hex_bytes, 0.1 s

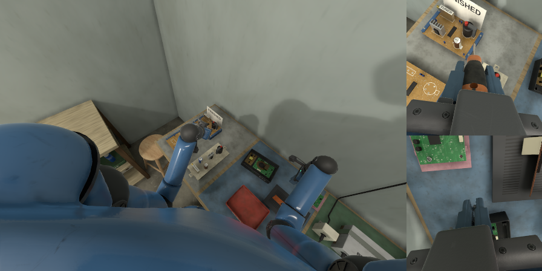R 484 736 209, 0 100 1, -69 0 -73, 8. L 19 595 441, 32 73 60, 89 0 -46, 33. Base. Camera 1622, 0 83 56, 100 0 0

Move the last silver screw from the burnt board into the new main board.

94F7D58107F7801832F15800800800800800800C15800800800
